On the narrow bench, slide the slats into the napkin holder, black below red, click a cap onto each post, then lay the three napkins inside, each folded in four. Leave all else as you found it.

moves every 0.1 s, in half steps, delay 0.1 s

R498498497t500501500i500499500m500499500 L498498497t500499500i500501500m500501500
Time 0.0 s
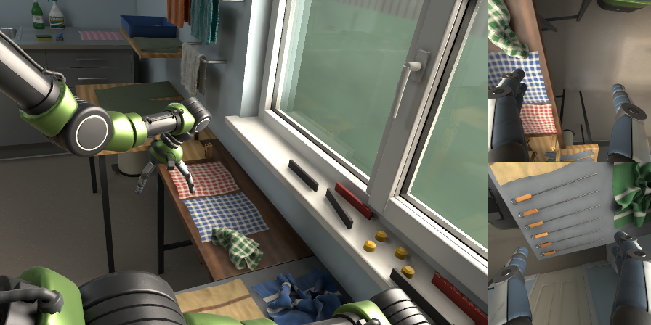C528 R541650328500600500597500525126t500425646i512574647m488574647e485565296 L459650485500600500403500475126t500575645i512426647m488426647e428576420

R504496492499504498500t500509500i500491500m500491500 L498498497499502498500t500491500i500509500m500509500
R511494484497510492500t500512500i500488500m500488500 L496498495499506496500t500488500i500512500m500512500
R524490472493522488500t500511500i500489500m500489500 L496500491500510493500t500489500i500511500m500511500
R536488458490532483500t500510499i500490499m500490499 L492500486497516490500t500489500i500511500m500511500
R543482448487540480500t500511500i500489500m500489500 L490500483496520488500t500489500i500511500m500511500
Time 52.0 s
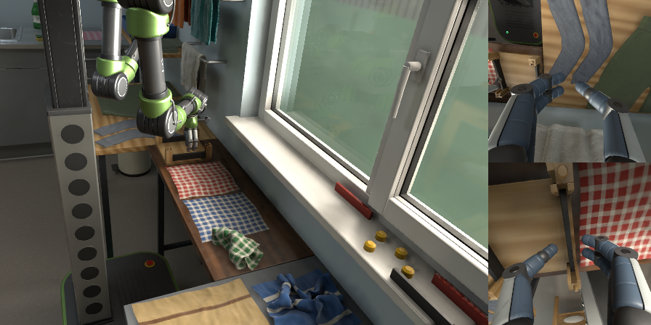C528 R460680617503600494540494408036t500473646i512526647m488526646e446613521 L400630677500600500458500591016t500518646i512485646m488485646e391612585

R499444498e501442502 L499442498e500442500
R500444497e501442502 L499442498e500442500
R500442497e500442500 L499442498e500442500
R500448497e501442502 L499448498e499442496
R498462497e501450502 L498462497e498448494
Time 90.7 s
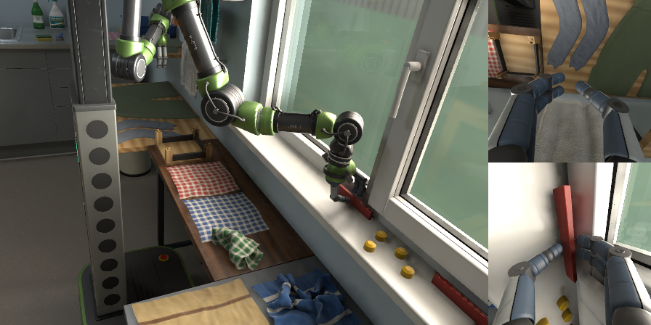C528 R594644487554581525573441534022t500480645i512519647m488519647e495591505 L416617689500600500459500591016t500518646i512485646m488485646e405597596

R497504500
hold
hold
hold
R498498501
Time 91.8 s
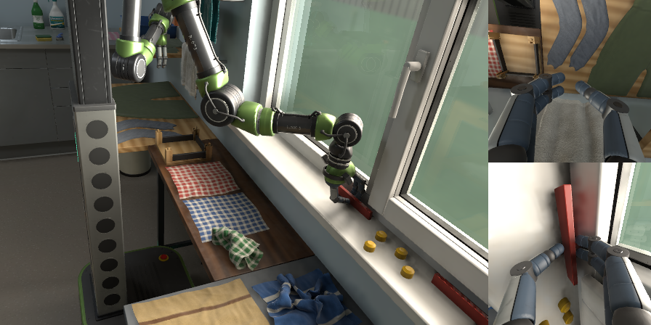C528 R594645487554581525573441534015t500484645i512516647m488516647e495591505 L416617689500600500459500591016t500518646i512485646m488485646e405597596

R493502498t500505500i500495500m500495500
R493502498t500505500i500495500m500495500
Rt500502499i500498499m500498499
R496502501t500514493i500489495m500490495
Rt500524486i500481490m500481490
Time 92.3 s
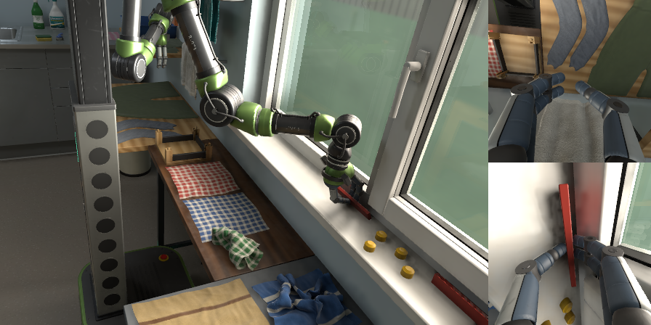C528 R593646487554581525573441534007t500487646i512512647m488512647e494591506 L416617689500600500459500591016t500518646i512485646m488485646e405597596

Rt500530481i500476487m500476487
hold
R497498500t500528483
Rt500527483
hold
hold
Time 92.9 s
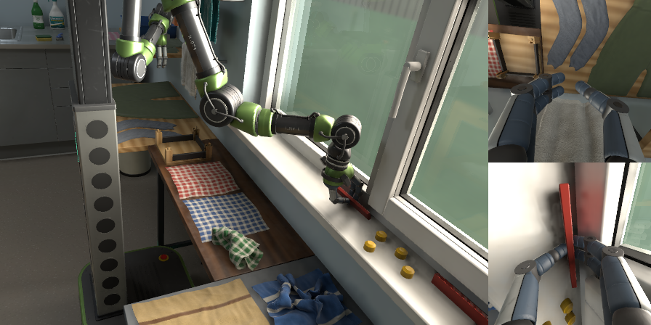C528 R593646487554581525573441534003t500490644i512511646m488511646e494591506 L416617689500600500459500591016t500518646i512485646m488485646e405597596

R485480494
R471462492
R454446505494496499500
R442440529489490498500
R439448569480482497500
R439456601474474495500
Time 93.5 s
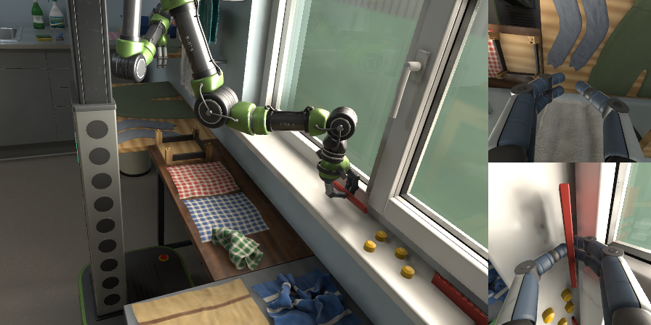C528 R588640487554581524572441536003t500490644i512511646m488511646e489593507 L416617688500600500459500591016t500518646i512485646m488485646e405597596

R437464620470466493500
R434464625470462490500
R427462620473458490500
R423460613476458491500
R420460603478456491500
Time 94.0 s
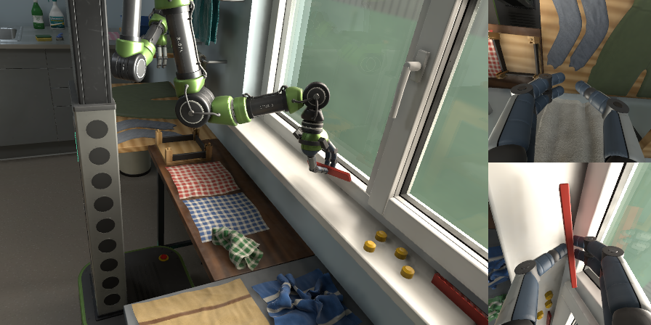C528 R576632508553582519559448561003t500490644i512511646m488511646e473598516 L416618689500600500459500591016t500518646i512485646m488485646e405597596

R419462596481454492500
R420464590485452494500
R423466583488450497500
R423470578489450498500
R425474574490450500500
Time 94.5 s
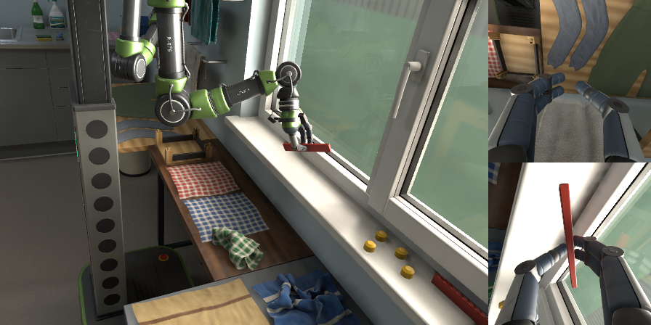C528 R560625527551583525534455582003t500490644i512511646m488511646e457600518 L416618689500600500459500591016t500518646i512485646m488485646e405597596

R427478570490450500500
R429482566491450502500
R433486563491450502500
R434488562492450503500
R437492563492450503500
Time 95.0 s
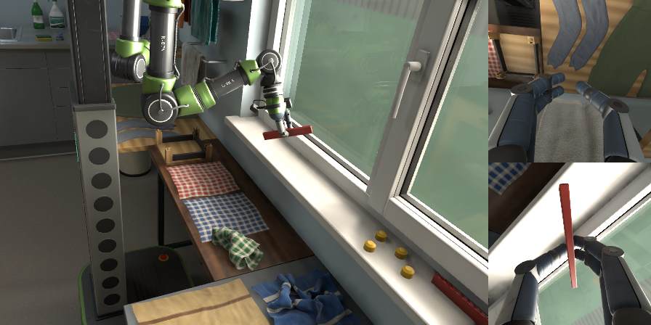C528 R546621541540585534504461592003t500490644i512511646m488511646e448599515 L416618689500600500459500591016t500518646i512485646m488485646e405597596

R439494561492450503500t500526484i500475487m500475487
R440498560492450503500
R441502562491450504500
R443504563491450504500
R446506561490452503500
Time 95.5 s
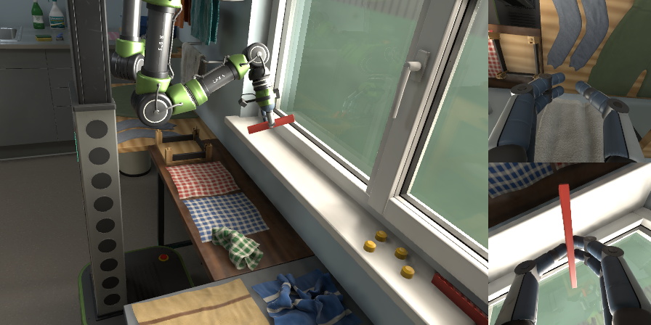C528 R533620554526588540474467590003t500490644i512510646m488510646e444599511 L416618689500600500459500591016t500518646i512485646m488485646e405597596

R460506543494464502500
hold
hold
hold
hold
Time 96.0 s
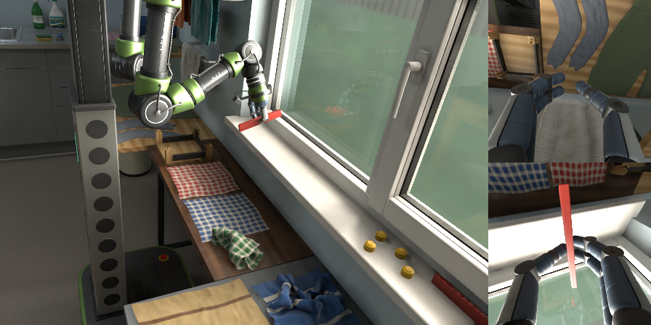C528 R526621562515590541454470584003t500490644i512510646m488510646e443598509 L416618689500600500459500591016t500518646i512485646m488485646e405597596

hold
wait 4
R483504520497486500500
R466510541493470500500
R451516562490458500500
R445520569489452498500
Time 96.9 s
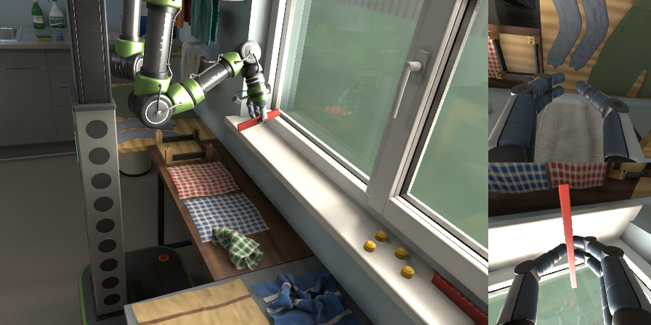C528 R524622564513591541450471581003t500490644i512510646m488510646e444598508 L416618689500600500459500591016t500518646i512485646m488485646e405597596

R444522575488452497500
R442526579488450497500
R440530583488450497500
R437534585488450494500
R435536589488452494500
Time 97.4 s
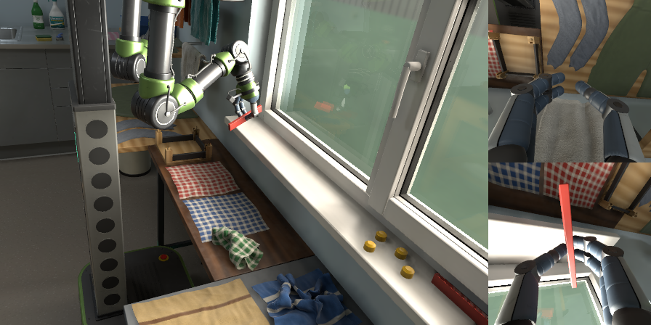C528 R513626579502594535425478563003t500490644i512510646m488510646e448599507 L415618689500600500459500591016t500518646i512485646m488485646e405597596

R434540592488452491500
R432544596488452491500
R429548599490452490500
R426550601490452490500
R423552601490452490500
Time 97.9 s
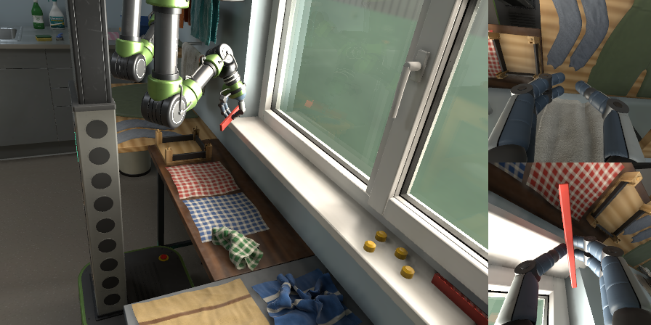C528 R500635597497597526408488537003t500490644i512510646m488510646e454599511 L416618689500600500459500591016t500518646i512485646m488485646e405597596

R421556602490452490500t500526485i500475486
R423560603490452490500
R423564603490452493500
R425566604488452494500
R430568603486452495500
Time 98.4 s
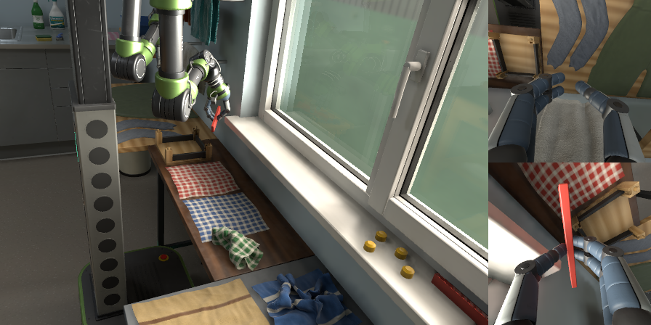C528 R485646617497598517400496506003t500490644i512510646m488510646e457599523 L416618689500600500459500591016t500518646i512485646m488485646e405597596

R436570601486452498500
R447570600486452501500
R461570594484454502500
R478566584484458505500
R493562570485464506500
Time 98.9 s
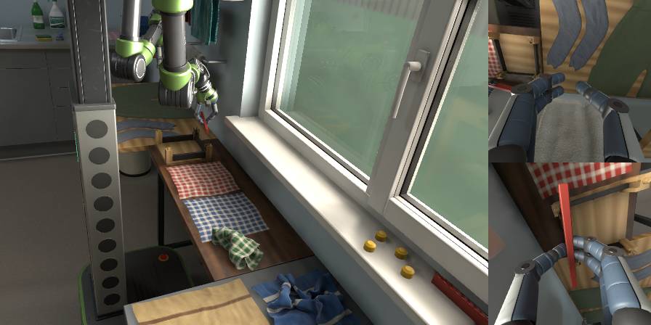C528 R473661637495600505404497474003t500490644i512510646m488510646e457596543 L415618689500600500459500591016t500518646i512485646m488485646e405597596

R499560546490476507500
R502554523
R502540506
R502520499500498500500
hold
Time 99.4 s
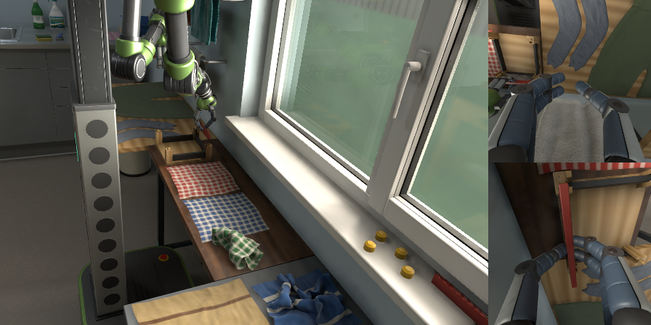C528 R472672647491600497409491459003t500490644i512510646m488510646e458591558 L416618689500600500459500591016t500518646i512485646m488485646e405597596

hold
hold
R499500498
R498504497
R496508495500500503500
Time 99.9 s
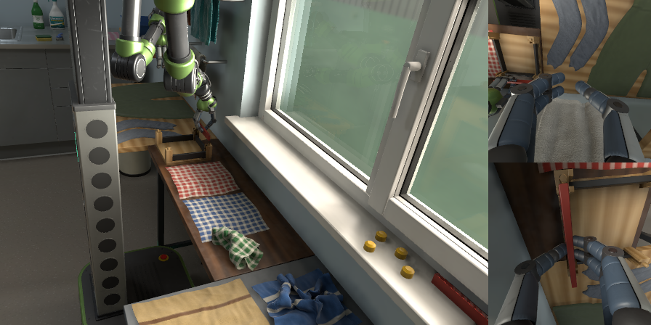C528 R472673647492600497410491458003t500490644i512510646m488510646e458590559 L415618689500600500459500591016t500518646i512485646m488485646e405597596

R498512494498500504500
R498512494496500505500
R499512496
R498510497497500502500
hold
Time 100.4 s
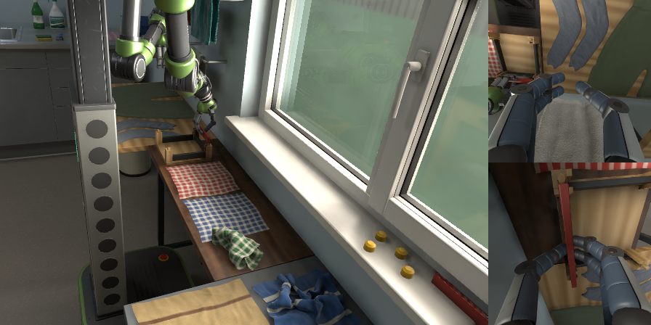C528 R472676646489599495410488458003t500490644i512510646m488510646e458590560 L415618689500600500459500591016t500518646i512485646m488485646e405597596

hold
Rt500525486m500475486
R499500496
hold
hold
hold
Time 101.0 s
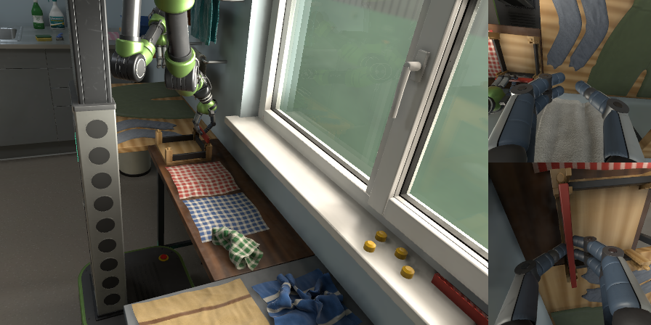C528 R472677646489599494410487458003t500490644i512510646m488510646e458589561 L415618689500600500459500591016t500518646i512485646m488485646e405597596

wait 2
R499500498
R499502498
R499506498
R499508498
R499512498
R499512498
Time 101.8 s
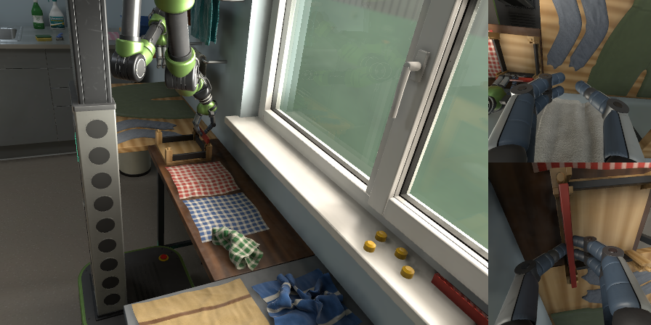C528 R471678646489599494410487458003t500490644i512510646m488510646e458589561 L415618689500600500459500591016t500518646i512485646m488485646e405597596

R499514498
R499514498
R500514497
R500514497500500500500
R500514497
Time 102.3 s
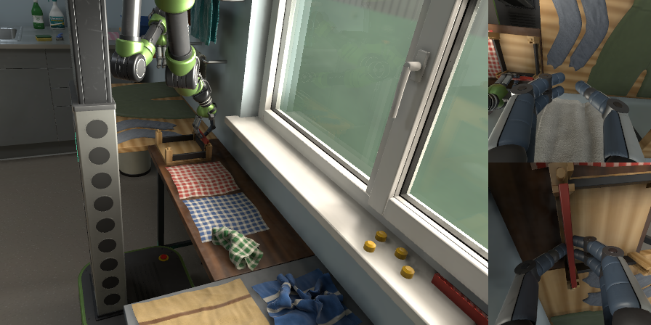C528 R471681646489599494410487458003t500490644i512510646m488510646e458588563 L415618689500600500459500591016t500518646i512485646m488485646e405597596

R498514497
R498514497
R499514498
R499514498
R499514498
